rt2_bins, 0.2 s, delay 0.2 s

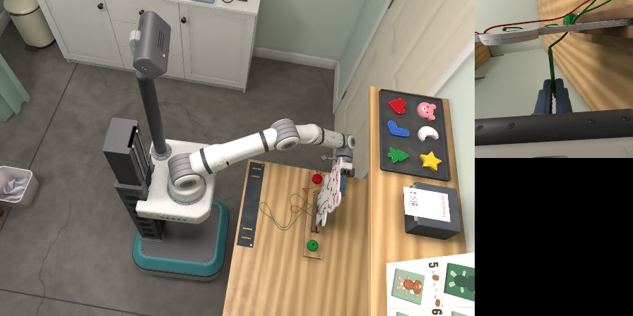R 705 44 135, -3 -98 -22, 1 22 -98, 5. Base. Camera 239 -630 1615, 1 47 -89, 99 11 7

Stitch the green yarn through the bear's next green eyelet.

0 119 132 134 126 129 127 241 128 128 128
